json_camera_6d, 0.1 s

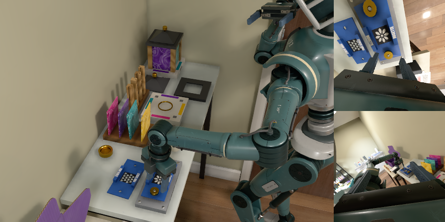R 340 -308 1216, -64 54 -55, -73 -21 65, 110. L -32 228 1128, -8 79 61, 67 49 -55, 58. Base. Camera 974, 0 -77 -63
{"right": {"position": [0.340, -0.308, 1.216], "rotation": [-0.232, -0.816, -0.530, -0.731, -0.213, 0.648], "gripper": 0.110}, "left": {"position": [-0.032, 0.228, 1.128], "rotation": [0.735, -0.368, 0.569, 0.673, 0.490, -0.553], "gripper": 0.058}, "base": [0.000, 0.000, 0.000]}

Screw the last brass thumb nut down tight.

{"right": {"position": [0.340, -0.308, 1.216], "rotation": [-0.232, -0.816, -0.530, -0.731, -0.213, 0.648], "gripper": 0.110}, "left": {"position": [-0.015, 0.197, 1.113], "rotation": [0.710, -0.237, 0.663, 0.665, 0.534, -0.522], "gripper": 0.060}, "base": [0.000, 0.000, 0.000]}
